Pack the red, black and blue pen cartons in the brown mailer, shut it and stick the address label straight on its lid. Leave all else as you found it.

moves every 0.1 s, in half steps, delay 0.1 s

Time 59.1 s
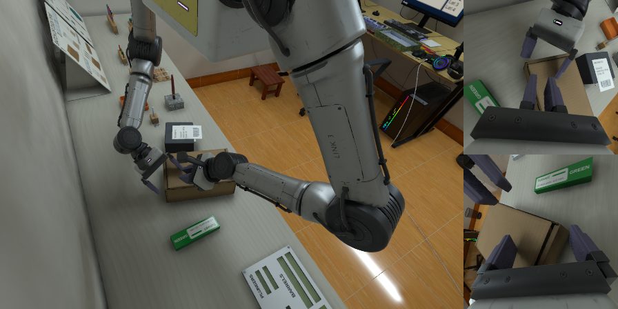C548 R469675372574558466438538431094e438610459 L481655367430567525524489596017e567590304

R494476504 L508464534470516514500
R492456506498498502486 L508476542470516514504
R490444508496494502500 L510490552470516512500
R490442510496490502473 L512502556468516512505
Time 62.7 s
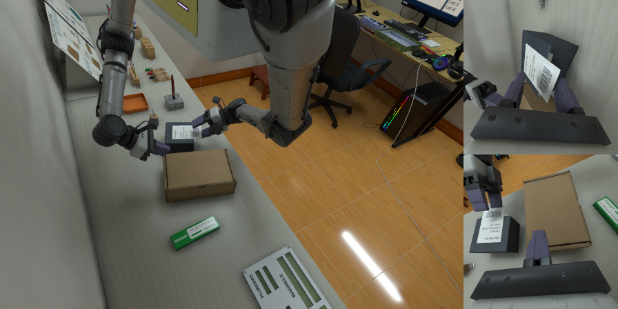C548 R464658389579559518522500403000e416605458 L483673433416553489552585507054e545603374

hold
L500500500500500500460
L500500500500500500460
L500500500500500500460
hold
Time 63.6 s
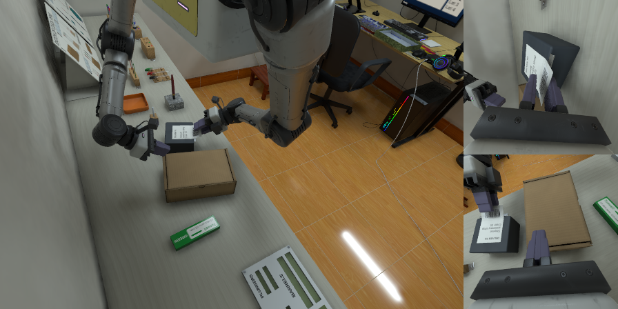C548 R464658389579559518522500403000e416605458 L483673433416553489552585507014e545603374

hold
hold
hold
L498494498
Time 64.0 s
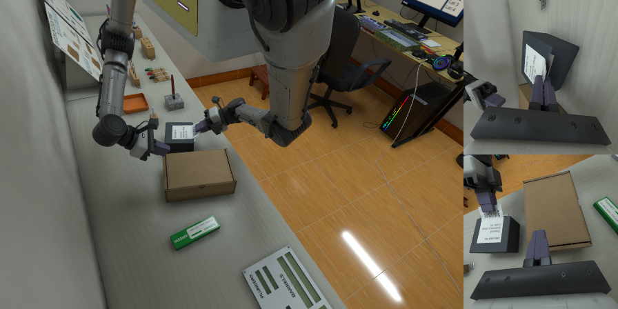C548 R464658389579559518522500403000e416605458 L484673433416553489553585507000e545603374

L496486498
L494472498
L492458498e520498482
L494442498500502500500
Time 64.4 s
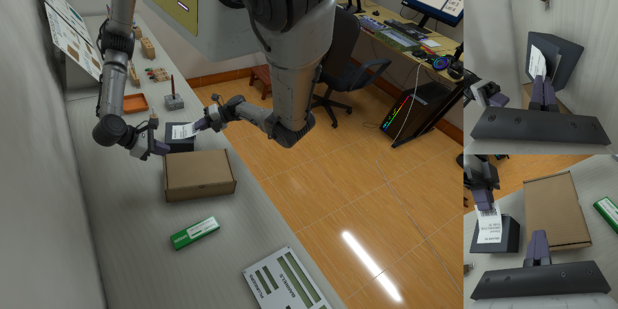C548 R464658389579559518522500403000e416605458 L482666432416553489553585507000e549603372

L496434496500504500500
L500438490500510500500
L500452480500516502500
L502470470500524502500
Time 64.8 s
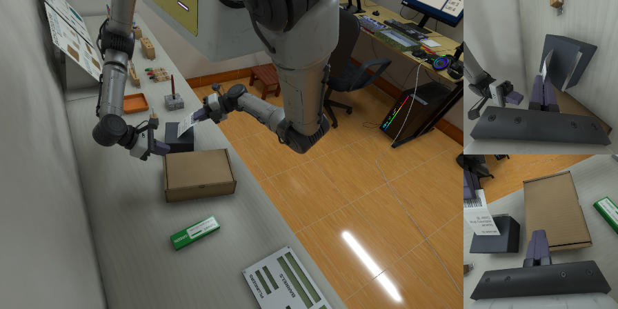C548 R464658390579559518522500403000e416605458 L482655430416553495553585504000e557602365

L502484464500532502500e518508420
L504492458500536500500e510510408
L504496456500538500500
L506498458500538502500
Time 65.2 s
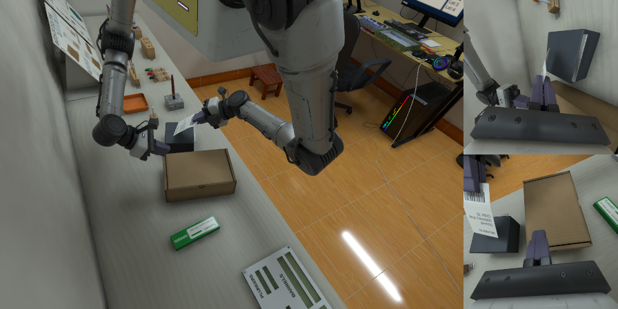C548 R464658389579559518522500403000e416605458 L483652421417553519552585489000e560603347

L508500458500538502500
L508500458500538500500
L508498456500538500500
L508498458500538500500
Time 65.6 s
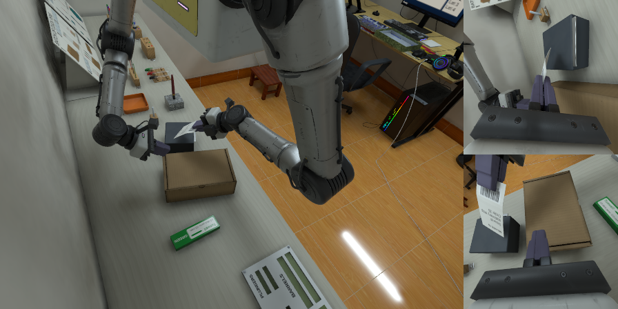C548 R464658389579559518522500403000e416605458 L485652412426553541547585475000e558603328

L508500456500538500500
L508500456500538500500
L508498456500540500500
L508498456500540500500
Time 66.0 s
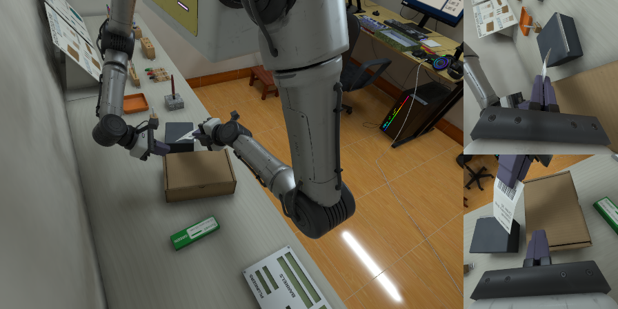C548 R464658389579559518522500403000e416605458 L486652404438553558539585464000e549601308

L508500456500538500500
L510500456500538500500
L510500456500538500500
R500500500 L510500456500538500500
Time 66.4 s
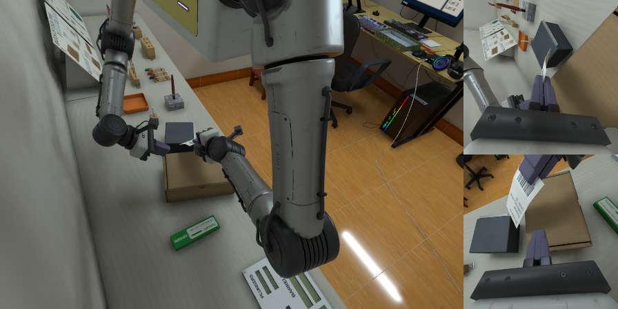C548 R464658389579559518522500403000e416605458 L489651393459553574526585454000e533595290

L510500456500538500500e396458433
L510498460500534500500e398458445
L508500464500530500500e414462460
L508500476500522500500
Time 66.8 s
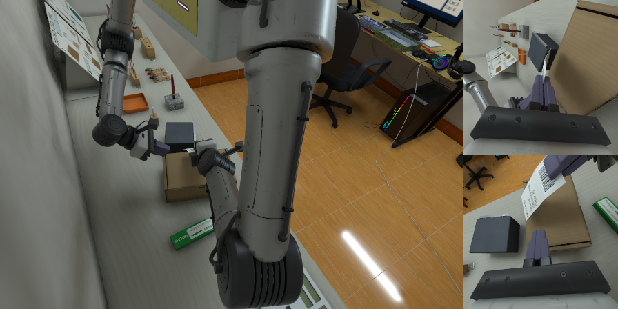C548 R464658389579559518522500403000e417604458 L491651385477553582514585449000e513587278

L504500486500514500500
L502500494
hold
L500500500500502500500
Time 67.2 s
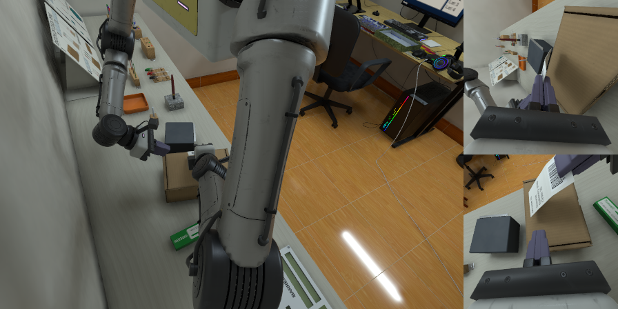C548 R464658389579559518522500403000e417604458 L491651384480553582512585448000e509585276

hold
hold
hold
hold
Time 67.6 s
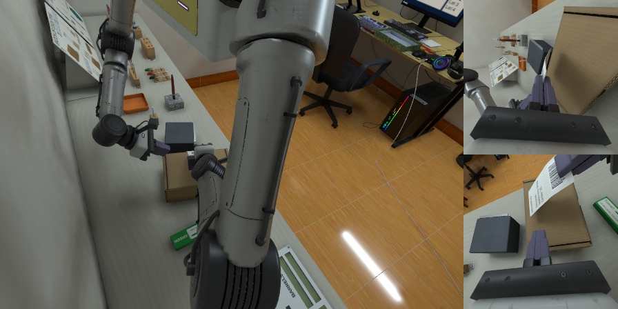C548 R464658389579559518522500403000e417604457 L491651384481553583512585448000e509584276

L500508500
L500516500
L500528500
R502500500 L500536500500500498500
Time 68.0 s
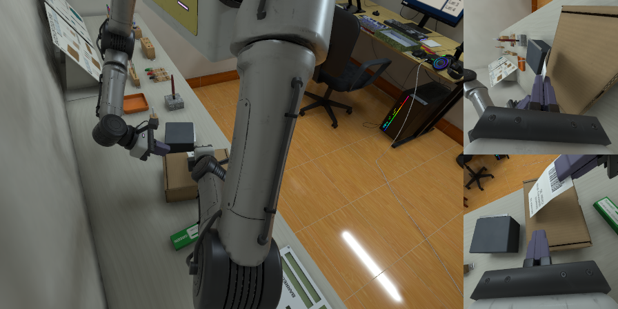C548 R464658389579559518522500403000e417604457 L491655384481553583512585448000e510586277

R512502502 L502540496
R524504504 L504538490
R546508506 L506534486
R562510506 L506532484
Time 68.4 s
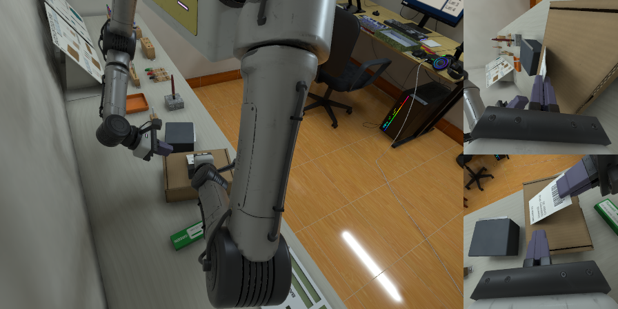C548 R471660390579559518522500403000e419605458 L491663382481553583512585449000e515589280

R568512508 L504530486
R570514508 L502530486
R566520504 L502528492500498500500
R558524502 L502524494
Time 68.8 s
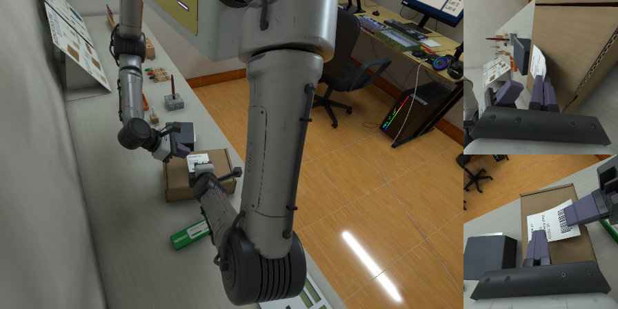C548 R483662391579559518522500403000e427608457 L492668380481553583512585449000e520591282

R548526498 L502518496
R538528496 L500510498
R524530496
R512526498 L500502500
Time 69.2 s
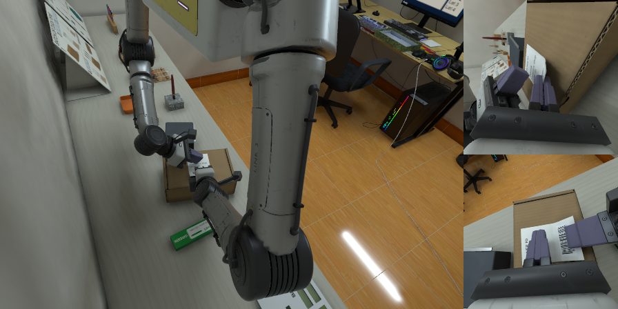C548 R492668391579559518522500403000e433610454 L492671379481553583513585449000e522592284

R504520500
R500512500
R500510502
R498510502
